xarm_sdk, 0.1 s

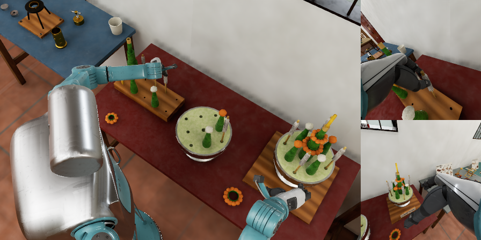R 573 -236 552, 17 55 -82, 96 -29 0, 96, tips 15 -12 123, 21 106 124, 4 106 125. L 449 549 211, 36 3 -93, 9 -100 0, 1, tips 21 -33 125, 21 -57 126, 5 -40 64. Camera 165 -466 1533, 18 48 -86, 94 -33 1
right.set_servo_cartesian([573.4, -236.0, 552.2, -179.8, -35.3, 73.1])
right.set_gripper_position(850)
right.move_thumb(15.1, -12.0, 123.1)
right.move_index(21.2, 105.6, 124.3)
right.move_middle(4.0, 106.3, 125.3)
left.set_servo_cartesian([449.4, 549.2, 210.6, -179.9, -20.9, 4.9])
left.set_gripper_position(6)
left.move_thumb(20.9, -32.7, 124.9)
left.move_index(20.6, -56.8, 126.2)
left.move_middle(5.2, -39.9, 64.4)

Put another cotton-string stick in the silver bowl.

right.set_servo_cartesian([573.1, -236.1, 552.2, -179.8, -35.3, 73.1])
right.move_thumb(15.0, -12.0, 123.1)
left.set_servo_cartesian([449.4, 549.2, 219.6, -179.9, -20.9, 4.9])
left.set_gripper_position(0)
left.move_thumb(22.9, -47.7, 119.9)
left.move_index(20.2, -49.4, 123.8)
left.move_middle(5.2, -39.9, 64.3)
